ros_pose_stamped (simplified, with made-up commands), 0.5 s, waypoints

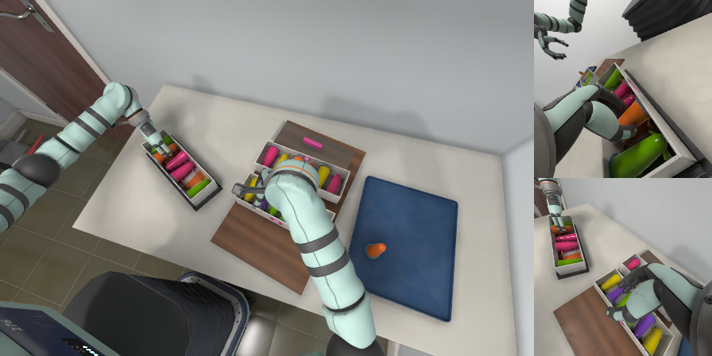R 482 -159 218, -38 28 -88, 91 30 -30, 37, tips 13 14 104, 18 65 105, 4 64 105. L 541 244 59, -4 -7 -100, 31 95 -8, 24, tips 13 -22 104, 18 -58 105, 3 -58 105. Base. Camera 317 -292 760, 36 22 -91, 43 -90 -5
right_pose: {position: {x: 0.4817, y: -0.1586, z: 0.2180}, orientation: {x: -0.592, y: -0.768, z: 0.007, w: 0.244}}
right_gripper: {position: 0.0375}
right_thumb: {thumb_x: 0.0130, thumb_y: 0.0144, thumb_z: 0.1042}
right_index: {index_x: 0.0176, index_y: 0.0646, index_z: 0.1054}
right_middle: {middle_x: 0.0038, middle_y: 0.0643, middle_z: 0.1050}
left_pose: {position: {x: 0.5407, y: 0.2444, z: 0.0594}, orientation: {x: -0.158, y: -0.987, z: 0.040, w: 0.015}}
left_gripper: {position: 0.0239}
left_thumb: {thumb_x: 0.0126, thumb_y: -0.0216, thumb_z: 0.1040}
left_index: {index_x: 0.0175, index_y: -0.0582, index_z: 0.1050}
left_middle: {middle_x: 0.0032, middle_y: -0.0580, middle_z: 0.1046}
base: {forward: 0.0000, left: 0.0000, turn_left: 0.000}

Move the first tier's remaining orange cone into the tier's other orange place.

right_pose: {position: {x: 0.4897, y: -0.1449, z: 0.2213}, orientation: {x: -0.589, y: -0.763, z: 0.010, w: 0.266}}
right_gripper: {position: 0.0372}
right_thumb: {thumb_x: 0.0131, thumb_y: 0.0142, thumb_z: 0.1042}
right_index: {index_x: 0.0176, index_y: 0.0638, index_z: 0.1054}
right_middle: {middle_x: 0.0038, middle_y: 0.0644, middle_z: 0.1050}
left_pose: {position: {x: 0.5373, y: 0.2302, z: 0.1158}, orientation: {x: -0.167, y: -0.985, z: 0.042, w: -0.003}}
left_gripper: {position: 0.0094}
left_thumb: {thumb_x: 0.0137, thumb_y: -0.0318, thumb_z: 0.1012}
left_index: {index_x: 0.0173, index_y: -0.0508, index_z: 0.1034}
left_middle: {middle_x: 0.0032, middle_y: -0.0553, middle_z: 0.1036}
base: {forward: 0.0001, left: -0.0001, turn_left: 0.000}
